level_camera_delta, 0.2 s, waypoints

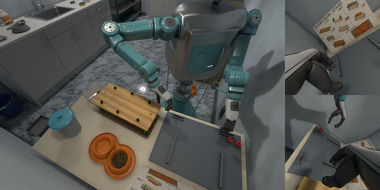R 98 594 435, 1 100 -1, 71 -2 -71, 44, tips 15 18 125, 21 76 125, 4 77 125. L 375 592 316, 0 100 -1, 12 1 99, 44, tips 15 -17 124, 21 -76 126, 4 -77 125. Base. Camera 787, -2 76 65, 100 3 0

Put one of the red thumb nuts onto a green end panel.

R508499498500501500499t500500500i500501500m500500500 L506500498500500500501t500500500i500500500m500500500 B500500500
